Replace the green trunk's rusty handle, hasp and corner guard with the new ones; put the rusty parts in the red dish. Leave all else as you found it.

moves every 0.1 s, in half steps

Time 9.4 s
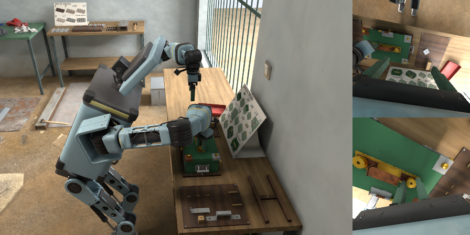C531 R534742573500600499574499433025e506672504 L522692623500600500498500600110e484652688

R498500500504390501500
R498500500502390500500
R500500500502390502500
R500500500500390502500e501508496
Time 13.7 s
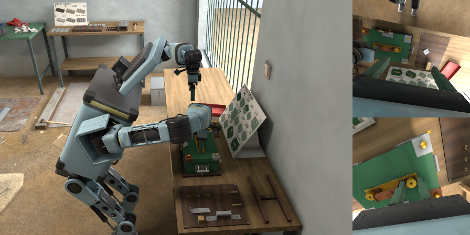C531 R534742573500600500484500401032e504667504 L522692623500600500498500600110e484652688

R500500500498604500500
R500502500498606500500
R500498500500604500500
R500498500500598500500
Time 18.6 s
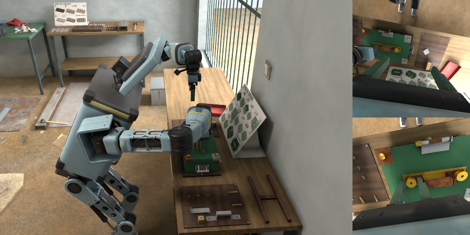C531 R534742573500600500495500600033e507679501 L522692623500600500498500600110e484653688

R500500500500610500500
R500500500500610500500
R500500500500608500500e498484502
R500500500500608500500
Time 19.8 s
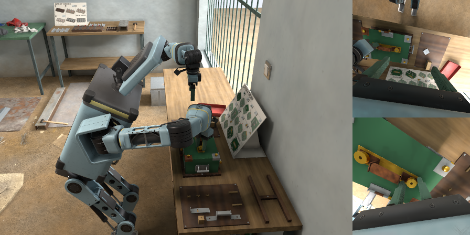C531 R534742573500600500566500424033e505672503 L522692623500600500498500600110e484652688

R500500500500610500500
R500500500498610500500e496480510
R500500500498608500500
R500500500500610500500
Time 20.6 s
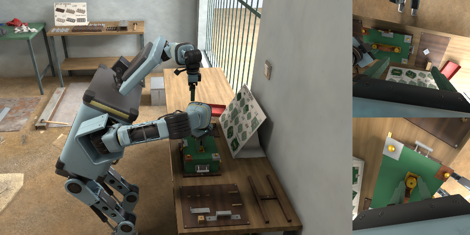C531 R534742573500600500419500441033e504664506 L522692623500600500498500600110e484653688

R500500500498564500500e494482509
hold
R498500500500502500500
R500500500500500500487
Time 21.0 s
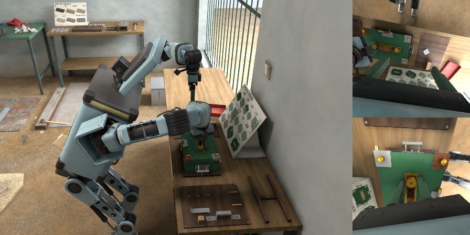C531 R534742573500600500406500466033e503662507 L522692623500600500498500600110e484653688

hold
R500500500
hold
R500500500500492500500
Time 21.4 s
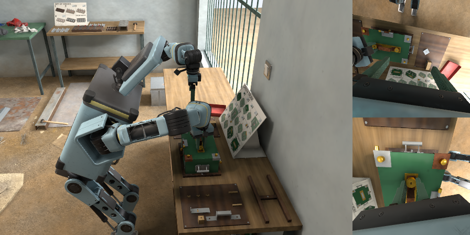C531 R534742573500600500406500466025e503662507 L522692623500600500498500600110e484653688

R500500500502454500500
R500500500502412500500
R500500500500394500500
R500500500500392500500
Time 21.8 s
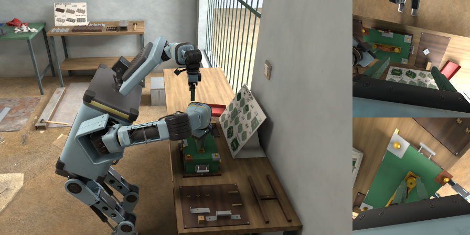C531 R534742573500600500445500416025e504665505 L522692623500600500498500600110e484653688

R500500500502390500500e503514492
R500500500502390500500
R500500500502390498500
R500500500502390498500
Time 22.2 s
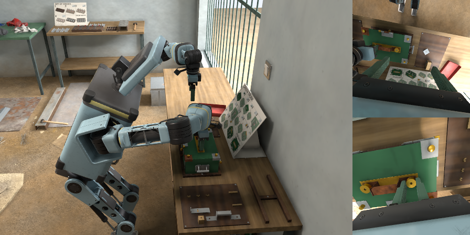C531 R534742573500600500524500403025e505669504 L522692623500600500498500600110e484652688

R500500500502390500500
R500500500500390500500
R500500500502390500500e502510498
R500500500502390500500
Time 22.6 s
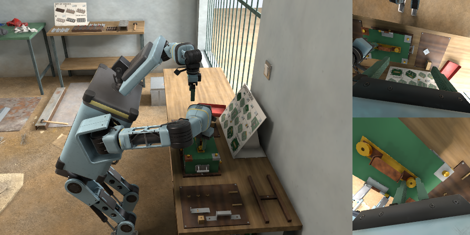C531 R534742573500600500588500453025e506673503 L522692623500600500498500600110e484652688

R500500500502392500500
R500500500500392500500
R500500500500390500500
R500500500500390500500
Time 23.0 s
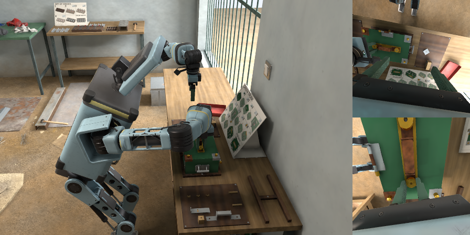C531 R534742573500600499595500532025e506676502 L522692623500600500498500600110e484652688

R500500500502390500500e501508496
R500500500502390500500
R500500500500390500500
R500500500500390500500
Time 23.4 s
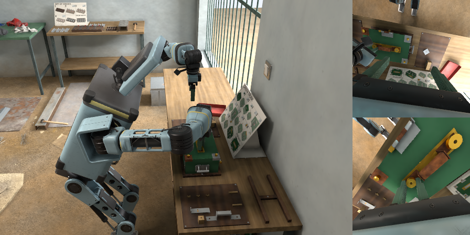C531 R534742573500600500540500592025e506678501 L522692623500600500498500600110e484653688

R500500500502390500500e500504498
R500500500502390500500
R500500500502390500500
R500500500502390500500
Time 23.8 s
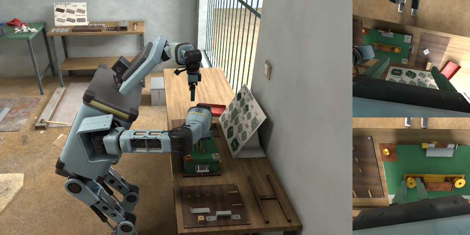C531 R534742573500600500460500591025e507680501 L522692623500600500498500600110e484652688

R498500500502392500500
R500500500500398500510
R500500500500436500507
hold
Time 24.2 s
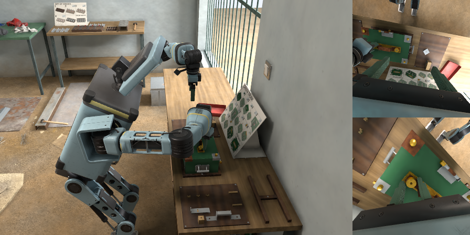C531 R534742573500600500416500554032e507683501 L522692623500600500498500600110e484652688

R500500500500496500500
hold
hold
R500500500500546500500e498492498
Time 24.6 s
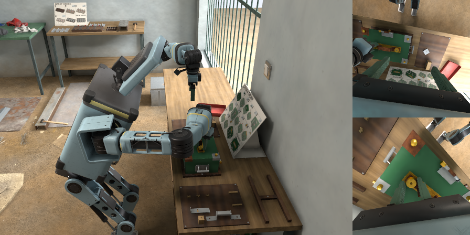C531 R534742573500600500417500556032e507683501 L522692623500600500498500600110e484652688

R500500500500592500500
R498500500500610500500
R498500500500610500500e499486504
R500500500500610500500
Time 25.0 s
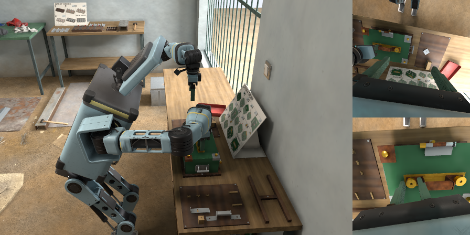C531 R534742573500600500484500599032e507680501 L522692623500600500498500600110e484652688

R502498500500610500500
R500502500500610502500
R500500500500610500500e499488504
R500500500498610500500
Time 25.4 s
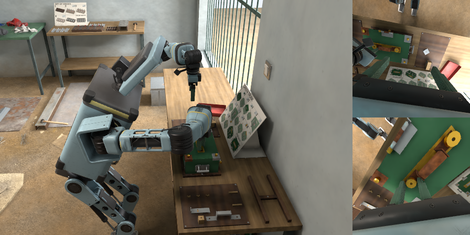C531 R534742573500600500562500578032e506678501 L522692623500600500498500600110e484652688

R500498500498610500500
R500500500500610500500e498484502
R500500500500608500500
R500500500500608500500
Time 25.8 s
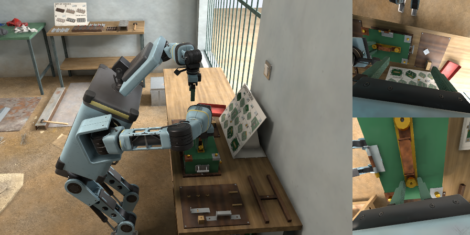C531 R534742573500600500600500508032e506675502 L522692623500600500498500600110e484653688

R500500500500610500500
R500500500500610500500
R500498500500610500500e497482506
R500500500500610500500
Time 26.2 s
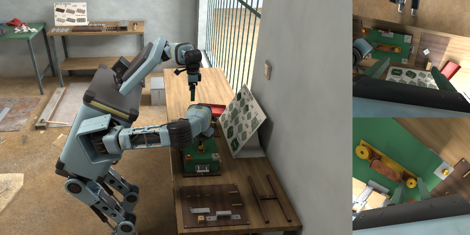C531 R534742573500600500573500431032e506673503 L522692623500600500498500600110e484653688

R500500500500610502500
R500500500500610502500
R500500500498610500500e495476507
R498500500498610500500
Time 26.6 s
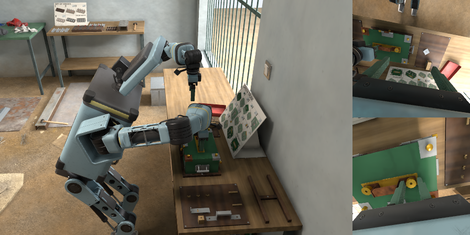C531 R534742573500600500498500400032e505669504 L522692623500600500498500600110e484653688

R500498500498610500500
R500500500500608502500
R502500500500608500500
R500500500500610500500e494476511
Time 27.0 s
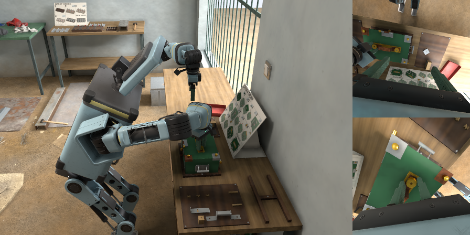C531 R534742573500600500426500433032e504665505 L522692623500600500498500600110e484652688

R500500500500602500500
R500498500500564500500
hold
hold
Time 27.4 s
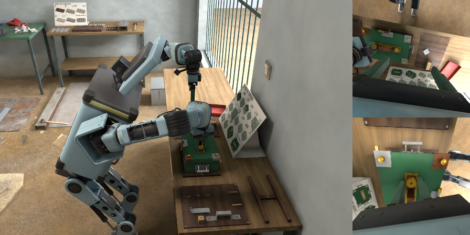C531 R534742573500600501406500466032e503662506 L522692623500600500498500600110e484652688

R500500500500500500488
hold
hold
hold
R500500500500492500494
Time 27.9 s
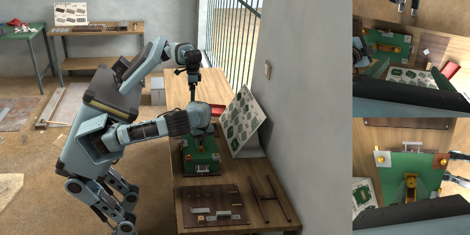C531 R534742573500600501406501467025e503662506 L522692623500600500498500600110e484652688

R500500500500454500500
R500500500500414500500
R500500500500394500500
R500500500500390500500
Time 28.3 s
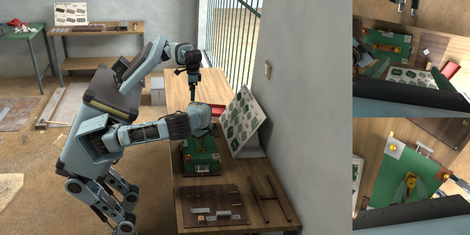C531 R534742573500600500437500423025e504666505 L522692623500600500498500600110e484652688

R500500500500390500500e503514494
R500500500500390500500
R500500500502392500500
R500500500502392500500
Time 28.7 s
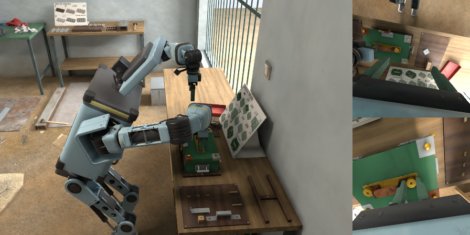C531 R534742573500600500514500401025e505670504 L522692623500600500498500600110e484653688

R500500500502390500500
R500500500502390500500e503512496
R500500500502390498500
R500500500502390500500
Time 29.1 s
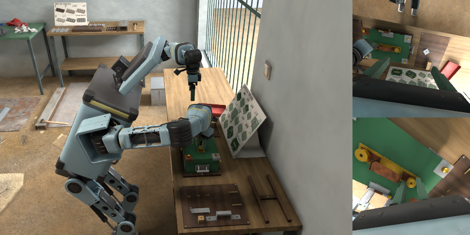C531 R534742573500600499576500435025e506673503 L522692623500600500498500600110e484652688

R498500500502390500500
R498500500502390500500
R500500500500392500500e502508500
R500500500500390500500
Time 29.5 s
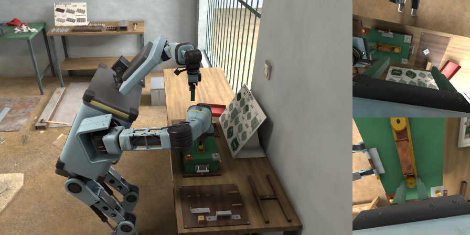C531 R534741573500600500598500522025e506676502 L522692623500600500498500600110e484653688

R500500500500390500500
R500500500500390500500
R500500500502390500500e501510496
R500500500502390500500
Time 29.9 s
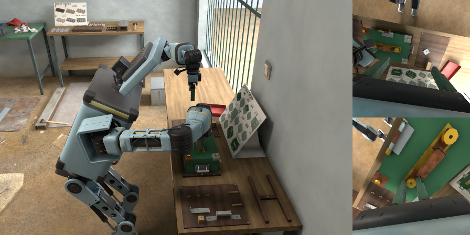C531 R534741573500600500550500587025e506679501 L522692623500600500498500600110e484653688

R500500500500390500500
R500500500500390500500e500506498
R500500500502392500500
R500500500502392500500
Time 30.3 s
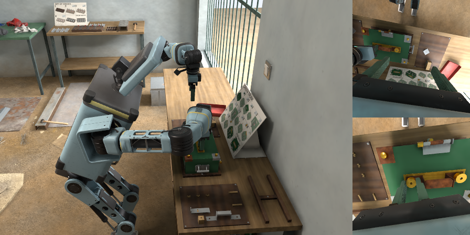C531 R534741573500600500470500595025e507680501 L522692623500600500498500600110e484653688

R500500500502390500500
R500500500502396500510e500506498
R500500500502436500507
R500500500500478500500
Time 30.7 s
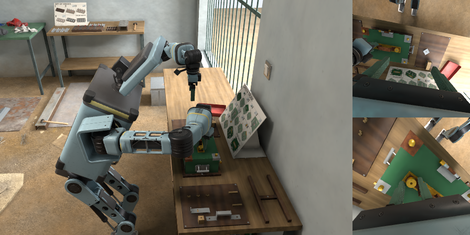C531 R534741573500600500416500555032e507682501 L522692623500600500498500600110e484653688

hold
R500500500500500500500
hold
hold
R500500502500546500500
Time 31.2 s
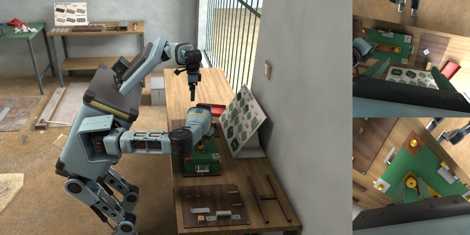C531 R534741573500600500418500557032e507682501 L522692623500600500498500600110e484653688

R500500502500592500500
R500500500500608500500e498486500
R500500498500610500500
R500500500498610500500
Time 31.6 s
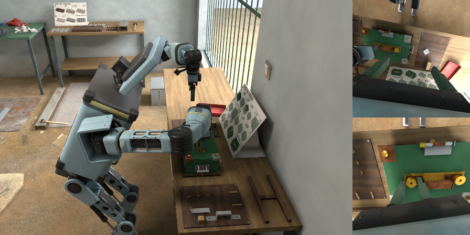C531 R534741573500600500485500599032e507680501 L522692623500600500498500600110e484653688

R500500500500610502500
R500500500500610500500
R500500500500610500500e498488500
R498500500500608500500
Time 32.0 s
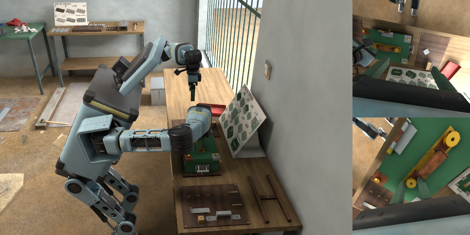C531 R534741573500600500563500578032e506678501 L522692623500600500498500600110e484653688

R500500500498608500500
R500500500498610502500e497484504
R500500500500610500500
R500498500500610500500
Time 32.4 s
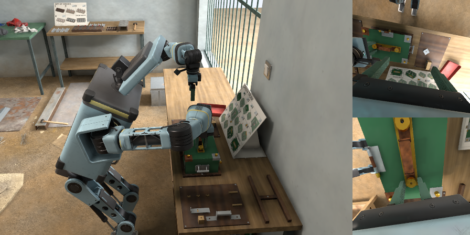C531 R534741573500600500600500507032e506675502 L522692623500600500498500600110e484652688

R500502500500608500500
R502500500500608500500e499484504
R500500500500610500500
R500498500498610500500
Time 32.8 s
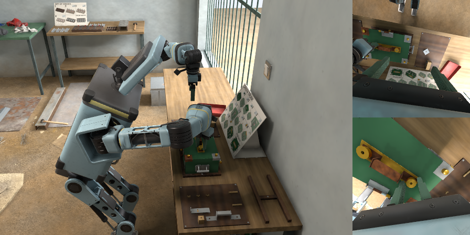C531 R534741573500600500573500431032e506673502 L522692623500600500498500600110e484652688

R500500500498610502500
R500500500500610500500e497484506
R500500500500608500500
R500500500500608500500
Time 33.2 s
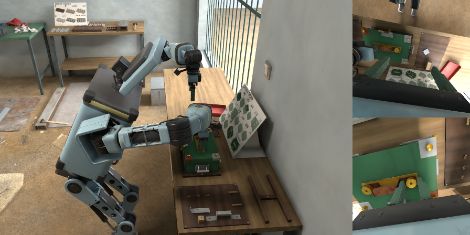C531 R534742573500600500499500400032e505670503 L522692623500600500498500600110e484653688

R500498500498610500500e494476509
R500500500498610500500
R500500502500610500500
R500500500500610502500
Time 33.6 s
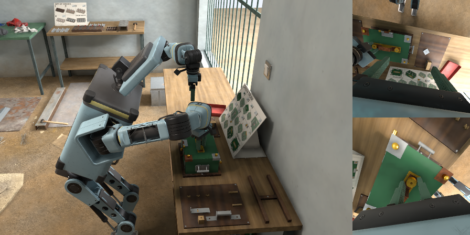C531 R534742573500600500425500433032e504665505 L522692623500600500498500600110e484653688

R500500498500602502500
R500500500500562500500e495482507
R500500500500522500500
hold
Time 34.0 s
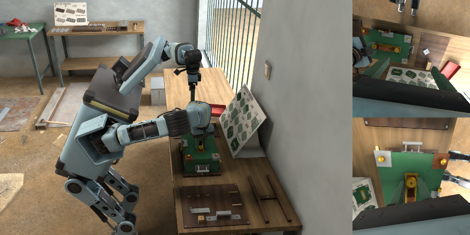C531 R534741573500600500406500467032e503662506 L522692623500600500498500600110e484653688

R500500500500500500488
hold
hold
hold
hold
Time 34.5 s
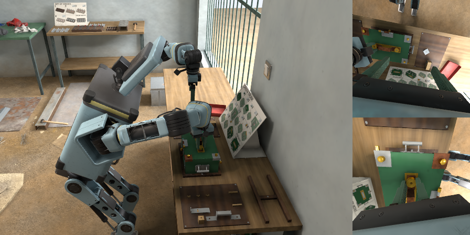C531 R534741573500600500406500466024e503662506 L522692623500600500498500600110e484653688

hold
R500500500500492500500
R500500500500454500496
R500500500500414500500
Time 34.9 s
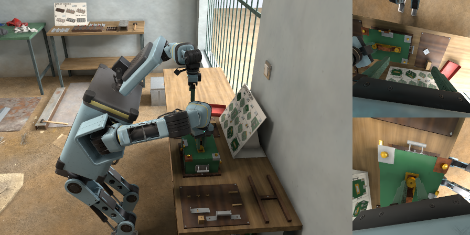C531 R534741573500600500416500445024e503663506 L522692623500600500498500600110e484653688

R500500500500394500500
R500500500500390500500
R500500500502390500500
R500500500502390500500e503516492
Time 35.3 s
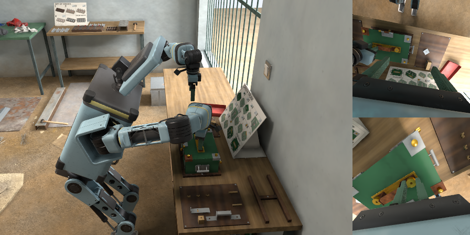C531 R534741573499600500484500401024e505668504 L522692623500600500498500600110e484653688

R500500500502390500500
R500500500502392498500
R500500500502390498500
R500500500502390500500e503512496
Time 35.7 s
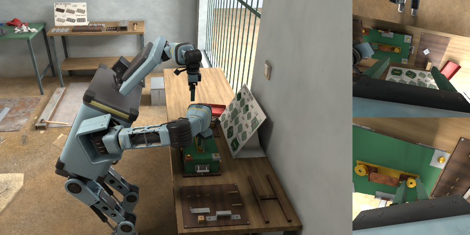C531 R534741573500600500561500421024e505672503 L522692623500600500498500600110e484653688

R500500500502390500500
R500500500502390500500
R500500500500390500500
R500500500500392500500
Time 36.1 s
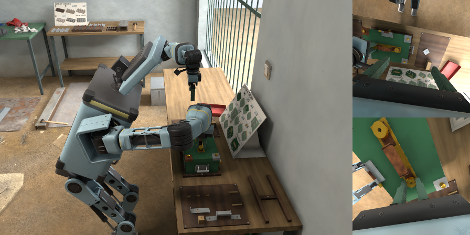C531 R534741573500600499600500492024e506675502 L522692623500600500498500600110e484652688

R498500500502392500500e501506496
R498500500502390500500
R498500500500390500500
R500500500500390500500
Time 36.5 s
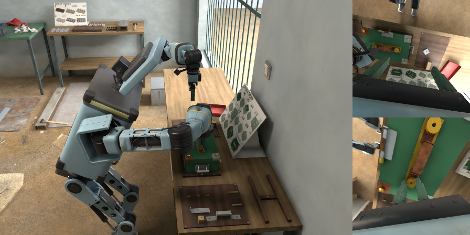C531 R534741573500600500574500567024e506677501 L522692623500600500498500600110e484653688

R500500500500390500500
R500500500502390500500
R500500500502390500500e500504498
R498500500500390500500
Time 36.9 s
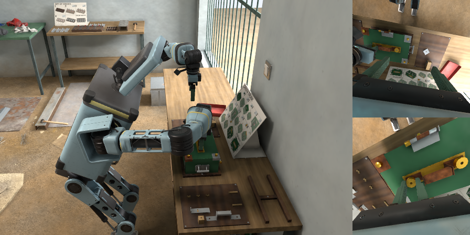C531 R534741573500600500500500600024e506679501 L522692623500600500498500600110e484653688

R498500500500390500500
R500502500500390500500
R500500500500390500500
R500500500500400500500
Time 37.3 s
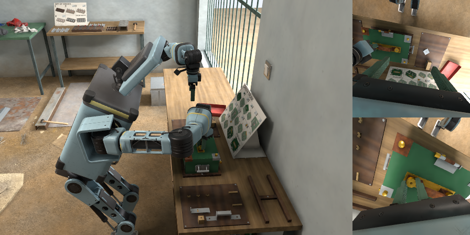C531 R534741573500600500427500568024e507682501 L522692623500600500498500600110e484653688

R500500500502438500500e500498500
R500498500500478500500
R500498500500496500500
R500498500
R500498500
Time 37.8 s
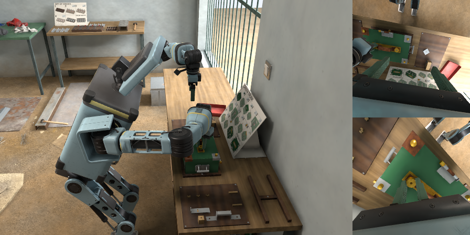C531 R534741573500600500415500553024e507681501 L522692623500600500498500600110e484652688

hold
R500498500
hold
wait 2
R500486500 L506524489500512500460
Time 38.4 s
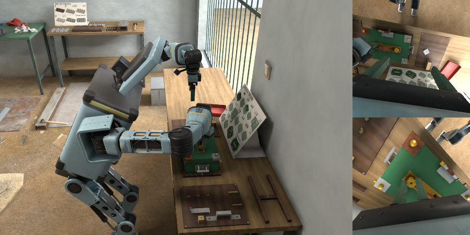C531 R534740573500600500416500554024e507681501 L522693623500600500499500600110e484653688

R504472501 L512550478500526498460
R522476500 L518574466500536498460
R540488500 L520586461500544500460e536540475
R549500500 L523594459500548500460e537542471
